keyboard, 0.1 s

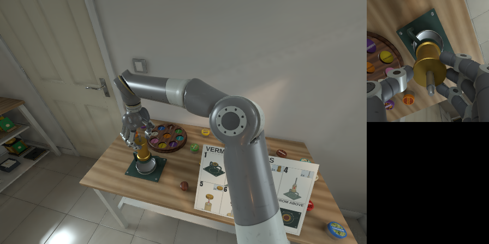R -201 508 503, -3 100 0, -71 -2 -70, 52, tips 0 -36 176, 30 27 176, 0 40 179, -30 27 177. Base. Camera 723, 0 62 78, 100 0 0

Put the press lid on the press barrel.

> s1 e10 x14
